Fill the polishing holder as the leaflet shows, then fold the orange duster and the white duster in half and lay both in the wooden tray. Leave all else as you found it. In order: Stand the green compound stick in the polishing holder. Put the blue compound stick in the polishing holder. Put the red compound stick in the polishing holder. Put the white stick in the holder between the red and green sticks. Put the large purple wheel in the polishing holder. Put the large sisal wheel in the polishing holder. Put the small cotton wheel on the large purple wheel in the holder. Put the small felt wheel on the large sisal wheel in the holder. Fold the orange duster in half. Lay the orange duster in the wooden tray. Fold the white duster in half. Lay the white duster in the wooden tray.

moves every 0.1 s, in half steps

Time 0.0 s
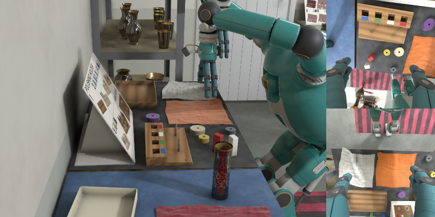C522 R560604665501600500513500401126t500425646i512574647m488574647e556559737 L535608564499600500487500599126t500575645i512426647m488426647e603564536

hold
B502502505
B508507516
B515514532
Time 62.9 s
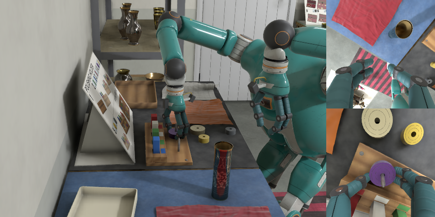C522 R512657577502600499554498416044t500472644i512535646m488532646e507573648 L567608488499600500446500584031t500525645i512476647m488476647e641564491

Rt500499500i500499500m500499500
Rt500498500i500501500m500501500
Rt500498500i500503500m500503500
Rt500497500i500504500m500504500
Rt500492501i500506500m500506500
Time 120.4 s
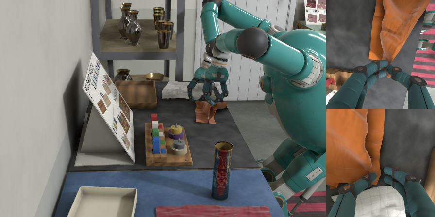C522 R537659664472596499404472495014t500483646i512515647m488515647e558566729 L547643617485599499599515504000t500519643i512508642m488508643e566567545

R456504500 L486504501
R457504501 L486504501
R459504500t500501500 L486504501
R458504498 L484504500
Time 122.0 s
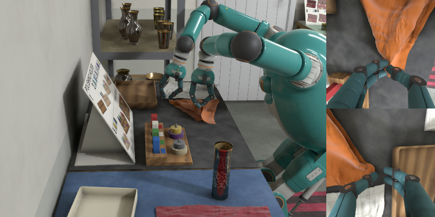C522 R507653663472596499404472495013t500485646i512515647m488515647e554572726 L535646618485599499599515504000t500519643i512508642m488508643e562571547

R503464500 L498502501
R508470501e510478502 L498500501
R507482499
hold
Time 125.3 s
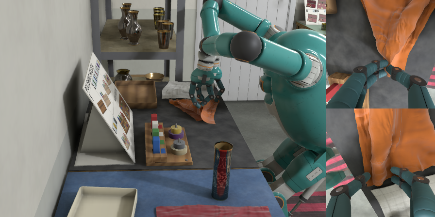C522 R553657662499600500404499528045t500468646i512530647m488531647e558564728 L535646618485599499599515504000t500519643i512508642m488508643e562571547

R500520500
R500512500
R500504500
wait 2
R502502499t500506500i500494500m500495500
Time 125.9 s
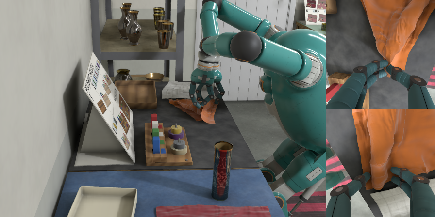C522 R553660662499600500404499527045t500468646i512530647m488531647e557566727 L535646618485599499599515504000t500519643i512508642m488508643e562571547

hold
R504502499i500494500m500495500
R503502497t500506500i500494500m500495500
R503502497t500506500i500494500m500495500
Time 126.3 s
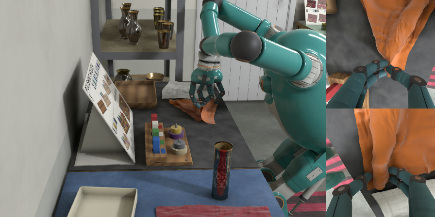C522 R554659661499600500404499527035t500472646i512524647m488526647e557565727 L535646618485599499599515504000t500519643i512508642m488508643e562571547

R502502499t500506500i500494500m500495500
R502502499t500507500i500494500m500494500
R502502499t500502499i500494499m500495500
R502504499i500494500m500495500
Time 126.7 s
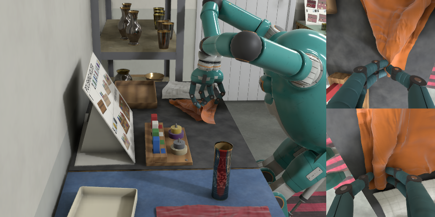C522 R554659661499600500404499527025t500476646i512517647m488519647e557565727 L535646618485599499599515504000t500519643i512508642m488508643e562571547

R502504499i500494500m500494500
R502502499i500495500m500494500
Ri500494500
Ri500494499m500493499
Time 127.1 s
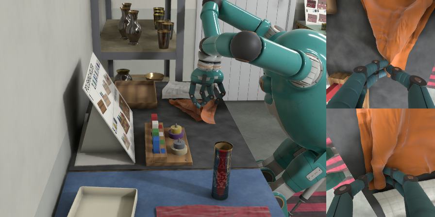C522 R554659661499600500404499528020t500476645i512511647m488517648e557565726 L535646618485599499599515504000t500519643i512508642m488508643e562571547

Ri500494500m500498499
Ri500494500
R503502500i500495500
Ri500494500
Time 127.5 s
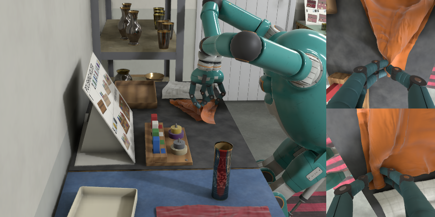C522 R555660661499600500404499527016t500477645i512505647m488515647e557565726 L535646618485599499599515504000t500519643i512508642m488508643e562571547

Rt500509498i500493497m500492498
Rt500518493i500487492m500485494
Rt500525489i500481489m500480491
Rt500520491m500484493
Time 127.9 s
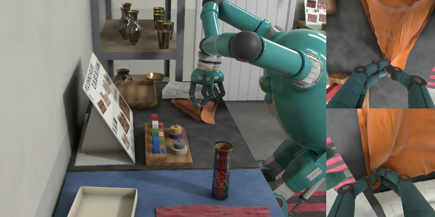C522 R555660661499600500404499527000t500487642i512498644m488502642e557565726 L535646618485599499599515504000t500519643i512508642m488508643e562571547

hold
Ri500484492
R503500500t500517492 L503500500
R511494504m500491496 L514502504
R523486510i500483491 L527502511
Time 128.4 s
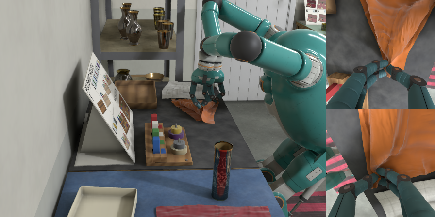C522 R556659661499600500404499527000t500488643i512498645m488501642e558565727 L536646618485599499599515504000t500519643i512508642m488508643e562571547

R533484512 L534502514e499490508
R534486511t500518491 L534502514e499488508
R534488511m500491495 L531504513e496492511
R534490511502500499500 L530504515
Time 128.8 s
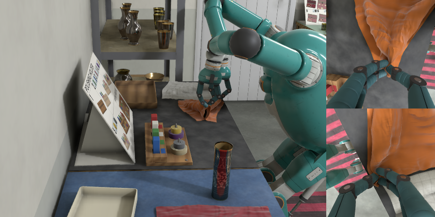C522 R563656664498600500404498527000t500487643i512498645m488500642e560562729 L543647621485599499599516504000t500519643i512508642m488508643e562569549

R536494512 L527504514
R536496512e510486502 L526502513
R534498511m500490495e508486501 L523502512
R532498508 L519502511
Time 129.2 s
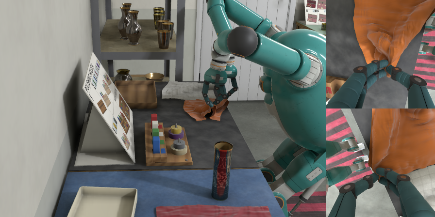C522 R570655666498600500404498527000t500488643i512498645m488504645e562559730 L549647624485599499599515504000t500519643i512508642m488508643e560568552

R522498505t500518491m500486492 L511500507
Rm500487493
Rm500493497 L500500500
hold
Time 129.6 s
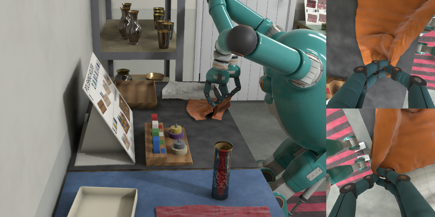C522 R573655667499600501404499527000t500489643i512498645m488496641e562558730 L550648625485599499599515504000t500519643i512508642m488508643e560568553

Rt500518491
hold
R504500502 L501500502
R511500501 L504500505
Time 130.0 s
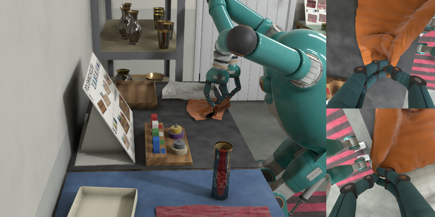C522 R573655667499600501404499527000t500489643i512499646m488496641e562558730 L550648625485599499599515504000t500519643i512508642m488508643e560568553

R516500500 L506500508
R516500500 L508500509
R513500500 L505500506
hold
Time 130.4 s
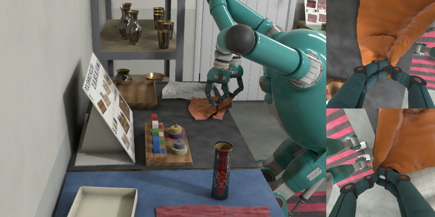C522 R576655667499600501404499527000t500489643i512499646m488496641e562558729 L551648626485599499599515504000t500519643i512508642m488508643e559568555

hold
hold
Rt500516492i500485491m500496497 L498498494
R500496500t500509497i500497496m500504501 L493494488
R500480500t500498501i500511500m500515504 L490494485
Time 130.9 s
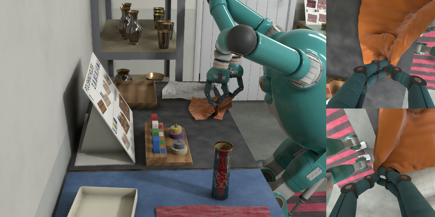C522 R576654667499600501404499527000t500491643i512501645m488499642e562558729 L550647625485599499599515504000t500519643i512508642m488508643e560568553

R494464499t500494503i500515501m500518505 L490494485
R470466501501492504500t500492503i500514501 L490494485
R442478501501486507500i500509501m500508502 L490494485
R422490499502482509500t500498501i500503501e500506513 L489496486
